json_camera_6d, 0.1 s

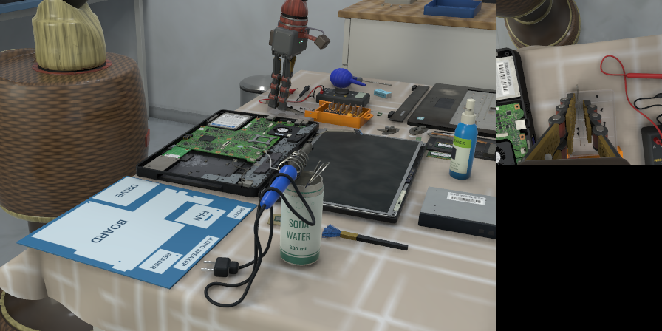R 78 -157 1477, -13 89 44, 49 -33 81, 12. Base. Camera 457, 1 -92 -39
{"arm": {"position": [0.078, -0.157, 1.477], "rotation": [-0.861, -0.323, 0.393, 0.492, -0.331, 0.806], "gripper": 0.012}, "base": [0.000, 0.000, 0.000]}

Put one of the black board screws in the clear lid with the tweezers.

{"arm": {"position": [0.078, -0.156, 1.478], "rotation": [-0.862, -0.317, 0.396, 0.492, -0.334, 0.804], "gripper": 0.007}, "base": [0.000, 0.000, 0.000]}
